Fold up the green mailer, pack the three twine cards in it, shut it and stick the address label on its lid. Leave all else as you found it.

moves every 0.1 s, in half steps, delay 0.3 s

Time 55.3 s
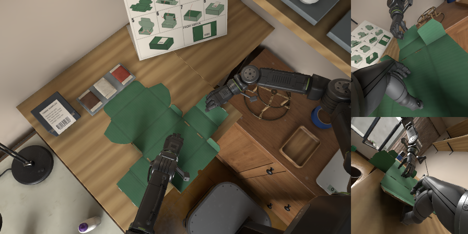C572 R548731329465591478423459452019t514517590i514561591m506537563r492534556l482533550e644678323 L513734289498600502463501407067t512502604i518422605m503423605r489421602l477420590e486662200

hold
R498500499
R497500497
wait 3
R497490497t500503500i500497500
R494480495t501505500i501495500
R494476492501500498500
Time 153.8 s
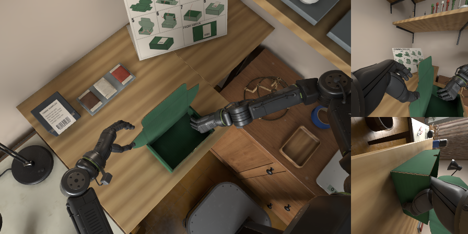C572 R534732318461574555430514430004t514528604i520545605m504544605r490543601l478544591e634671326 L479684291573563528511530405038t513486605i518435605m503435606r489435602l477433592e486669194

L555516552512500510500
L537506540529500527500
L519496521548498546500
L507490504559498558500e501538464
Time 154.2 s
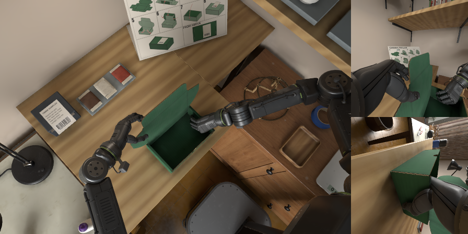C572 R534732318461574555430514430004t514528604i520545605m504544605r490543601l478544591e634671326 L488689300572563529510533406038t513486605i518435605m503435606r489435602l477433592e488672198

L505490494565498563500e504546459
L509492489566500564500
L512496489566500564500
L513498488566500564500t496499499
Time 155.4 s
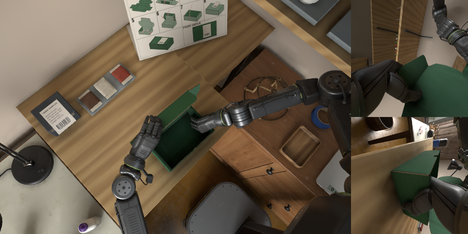C572 R534732318462574555429515431004t514528604i520545605m504544605r490543601l478544591e634671326 L493688300504532595437574478034t520483604i517435605m503437605r489439602l477438592e502703187

L510524498563492562500t495507501e562536550
L507520501545494543500t496509501i501501500e546524542
L506512500520498520500i501500500e523512522
L507498495485504487500t498508501
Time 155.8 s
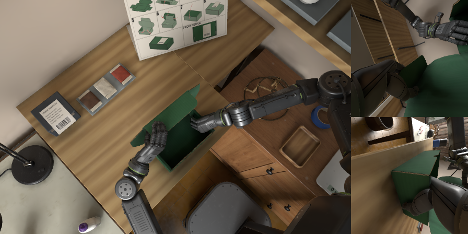C572 R534732318462574555429515431004t514528604i520545605m504544605r490543601l478544591e634671326 L494689299494497600415553497027t516476603i516436605m503437605r489441602l477439592e510710191

L509486489457510461500
L506482490441512442500t499506501
L502482494437510436500e447466455
L494484500436508433500e437452463
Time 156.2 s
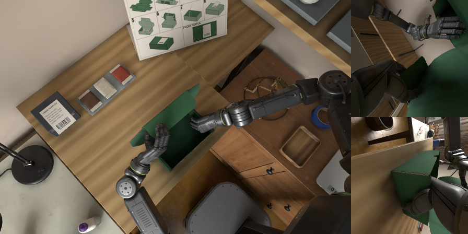C572 R534732318462574555429515431004t514528604i520545605m504544605r490543601l478544591e634671326 L495690298494493600413549499033t513482603i516435605m503437605r489441602l477439592e514713193

L490486505435508432500m500499500
L486488507435506432500i501502500r500494500l500494500
L480488504436506433500i501503500
L465488486441504440500
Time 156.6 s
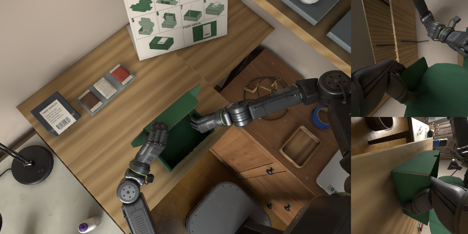C572 R534732318462574555429515431004t514528604i520545605m504544605r490543601l478544591e634671326 L495688298502526596434572482038t513486604i517433605m503437605r489441602l477439592e507709188

L446486462447502448500i501503500e448430472
L426488432460502461500e457440455
L415488418471500473500i500501500e469452450
L437492436485500484500i499500500e483472465
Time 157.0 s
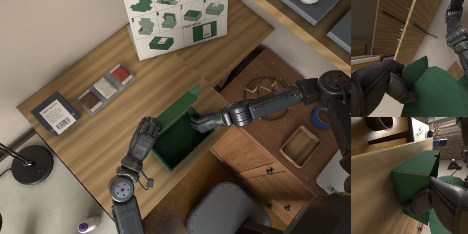C572 R534732318462574555429514431004t514528604i520545605m504544605r490543601l478544591e634671326 L490687296524558578466580451038t513486604i518435605m503436605r489435602l477433592e494694184

L466496466
hold
hold
hold
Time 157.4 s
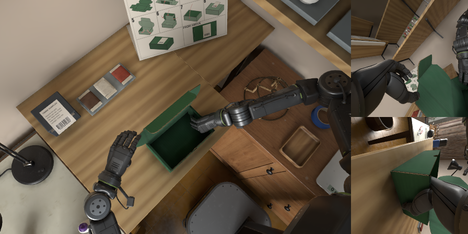C572 R534732318462574555429515431004t514528604i520545605m504544605r490543601l478544591e634671326 L479685285532563571476577441038t513486604i518436605m503436605r489435602l477433592e490688177

R503508503
R503502503
R503500503
hold
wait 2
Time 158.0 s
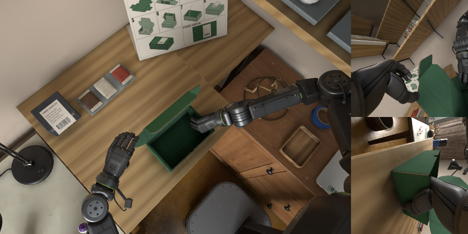C572 R534732319462574555429515431004t514528604i521545605m504544605r490543601l478544591e635671326 L478686284532564570476577441038t513486604i517436605m503436605r489435602l477433592e490688176

hold
B506501496
B516502488
B527502480
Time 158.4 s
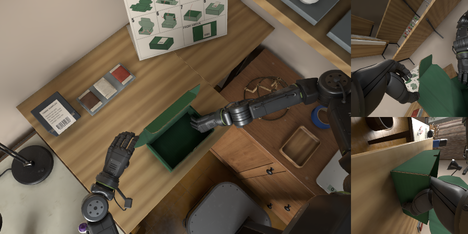C572 R534732319461574555429515431004t514528604i521545605m504544605r490543601l478544591e635671326 L478686284532564570476577441038t513486604i517436605m503436605r489435602l477433592e490688176

B536503473
Ri496486493 B544504468
B549504464
B550504463
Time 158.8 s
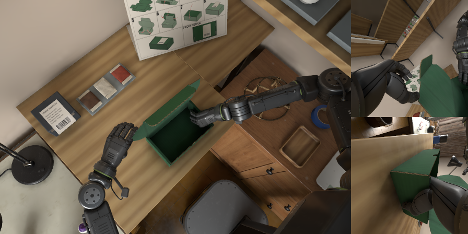C572 R533732328464574557426514434004t514529604i521546605m504545605r490544601l478544591e633671331 L475685297535563569473577442038t513486604i517436605m503436605r489435602l477433592e481688189

B549504464
B546504466
B540503471
B531503477
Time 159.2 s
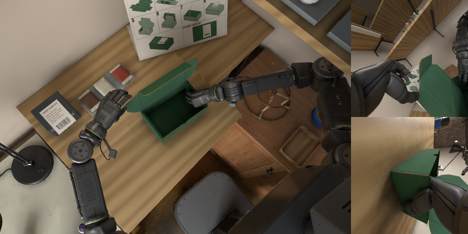C572 R530732349469574560420514442004t515528604i522545605m504545605r490544601l478544591e632671341 L470686324543564564467577445038t513486604i517436605m503436605r489435602l477433592e465688216

B521502485
B509501493
hold
hold
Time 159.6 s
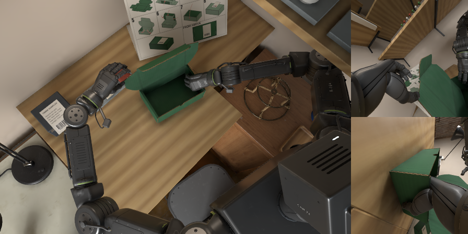C572 R530732363473574562416514448004t515528604i522545605m504545605r490544601l478544591e631671348 L468686343547564561464577448038t513486604i517436605m503436605r489435602l477433592e455688234

hold
hold
hold
hold
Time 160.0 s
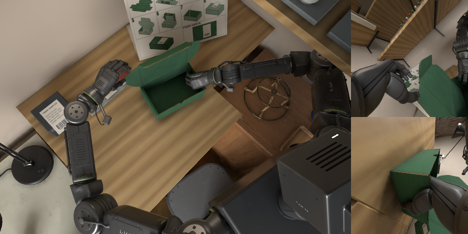C572 R531732363474574563415514449004t515528604i522545605m504544605r490544601l478544591e631671348 L469685342547564561463577448038t513486604i517436605m503436605r489435602l477433592e455688235

hold
R501498498500500500500 L467516485488500519500t500502500i500497500m500497500r500497500l500498500
L434536475478498538500t500508500i500491500m500492500r500492500l500492500
L407554471468498553500t500513500i500486500m500487500r500487500l500488498
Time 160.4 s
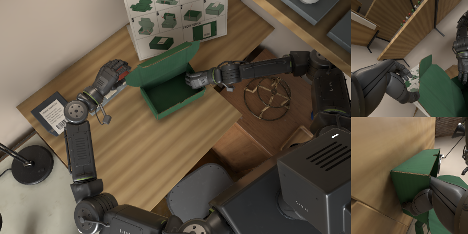C572 R531732364474574563415514448004t515528604i522545605m504544605r490544601l478544591e631671348 L468686343547564561463577448038t513486604i517436605m503436605r489435602l477433592e455688235

L405562471466498557500t500512500m500489500r500489500
Rt500527487i494485492r500498499 L406568477466498557500l500495498
L410574483467498555500
L412580491468498553500
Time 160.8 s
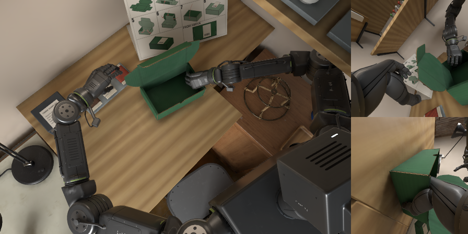C572 R530732364474574562415514448004t515528604i522545605m504544605r490544601l478544591e631671348 L455694339528582550446556437061t513497604i517423605m503424605r489423602l477422591e452681234

Ri498486493 L416584497469498552500e506474546
L420588502470498550500e510476555
L429586507473498549500e516484560
L453560505482498536500
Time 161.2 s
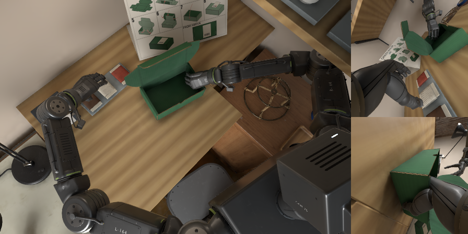C572 R531732364474574562416514448004t513529604i518545605m504545605r490544601l478544591e631671348 L440707336503593536435529430066t513500604i517422605m503422605r489421602l477422590e451677238

hold
L496508500
hold
hold
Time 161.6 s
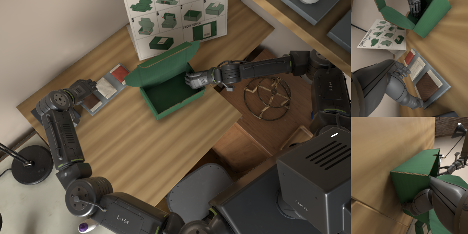C572 R530732364474574562416514448004t514529604i519546605m504545605r490544601l478544591e631670348 L427721337478595521432501427066t513500604i517422605m503422605r489421602l477422591e453674247

R501500498 L503530499500502500500
L502558501
L503568499
L501550498500502500500
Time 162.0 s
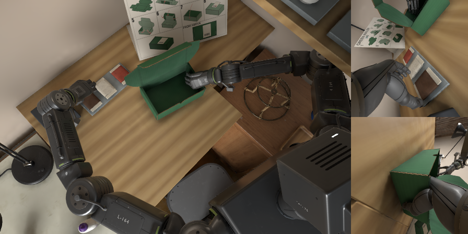C572 R531732364474574562415514448004t514529604i519546605m504545605r490544601l478544591e631670348 L427721337477595521432500427066t513500604i517422605m503422605r489421602l477422591e453674247

L502528496
hold
hold
hold
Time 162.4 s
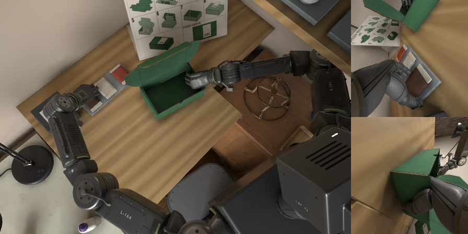C572 R531732364474574562415514448004t514529604i519546605m504545605r490544601l478544591e631670348 L427731337478595521431500428066t513500604i517422605m503422605r489421602l477422591e456678250

Li501500500
Rt501521492i498490496m500493497 Lt500495500i501503500m500503500r500502500l500503501
Rt500507498i499496499m500498499r500499500 Lt500493500i501505500m500505500r500505500l500505501
Rt500499500i500501500m500501500r500501500l500501500 Lt500493500i500505500m500505500l499505501
Rt500499500i501501500m500501500r500502500l500502500 Lt500494500i500506500m500505500r500505500l499503500
Rt500499500i501502500m500502500r500502500l500503500 Lt500494500i500506500m500505500r500505500l499501499
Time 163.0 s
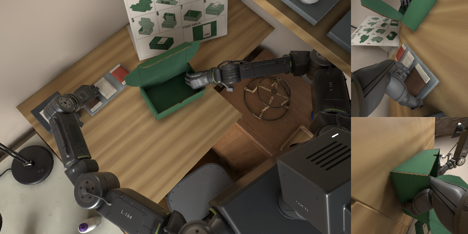C572 R531732364474574562415514448004t514529604i519546605m504545605r490544601l478544591e631670348 L427732337478595522431500428065t513500604i517422605m503422605r489421602l477423591e457679250

Rt500498500i500502500m500502500r500503500l500503500 Lt500499500i500506500m500500501r500505500l499499499
Rt500495500i500506500m500507500r500508500l500506500 Li500506500r500505500l499498498
Rt499489500i499511500m500511500r500510500l499510501 Lt500497500i500502500m500501500l499499498
Rt499483500i499515500m500515500r500514501l498517501 Lt500490500i500504500m500503499
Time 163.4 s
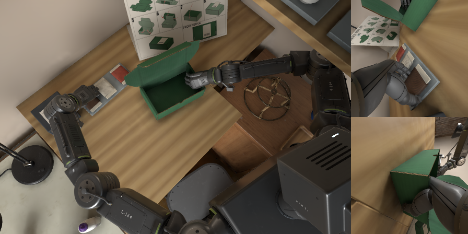C572 R531732364474574562416514448009t514526604i519548605m504547606r490546601l478547591e631670348 L427732337478595522431500428053t513493604i517426605m503427605r489429602l478432593e457679251

Rt499484499i499512500m500513500l499514500 Lt501485499i500507500m500504499
Rt499488499m499508500r500510501l500510500 Lt501485499i500508500m500504499
Rl501505499 Li500509500m500505499r500503500l500501500
Rt500498500 Lt500486499
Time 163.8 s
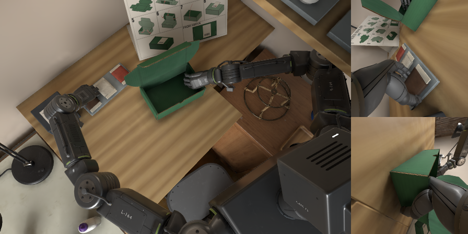C572 R531732364474574562415514448029t513516604i519558605m504557606r490556601l477557592e631670348 L427732337478595522431500428053t513493604i517427605m503427605r489432602l477431592e457679251

Ri499499500m500499499r499500500l500499500
R504492497501500503500t501508501i499496500m500497499r500494500l500493500
R514452487499502515500t501514500i499494499m500496499
R525408477497506528500t501516499i500494499 L501492498
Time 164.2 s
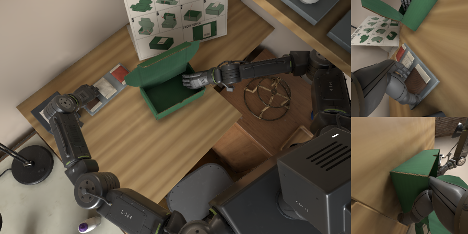C572 R531732364474574562415514449048t512504604i518565605m503565606r490565602l477567592e631670348 L427732337478595522431500428051t513491604i517427605m503427605r489432602l477432592e457679251

R536386473498510539500t500502500i500504500m500503500r500505500l500506500 L504450497
R540392480498512544500 L511406492500502500500
R537416494479520541500t499495501 L544394475500508500500
R534440508457530536500 L580412453500514500500e463476418
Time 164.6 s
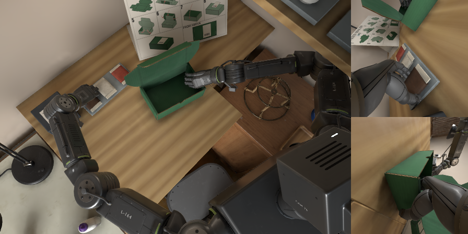C572 R532725362470573562414508450032t513516604i517560605m503562605r490560602l477561592e636669347 L427732337478595522431500428051t513491604i517427605m503427605r489432602l477432592e457679250

R530460520439536532500 L610440439500516500500e466484408
R531470527433538531500 L623458435501516498500
R534476531431536530500 L633472438499516497500
R535480532431536530500 L636478444499516497500
